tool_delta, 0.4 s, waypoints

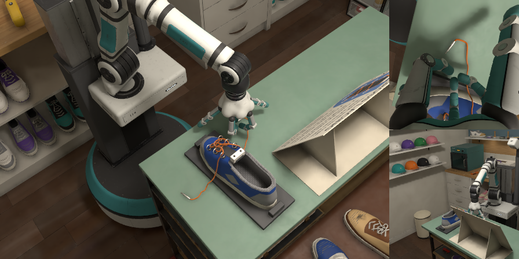R 44 1076 775, 2 100 -3, 28 -3 -96, 14, tips 0 -15 131, 111 -36 131, 9 12 131, -9 12 131, -110 -36 132. Base. Camera 1114, -7 81 58, 100 8 0

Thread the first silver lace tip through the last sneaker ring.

R508484505504499467501t500499502i503499498m500500501r500501501l498500498 B500500500
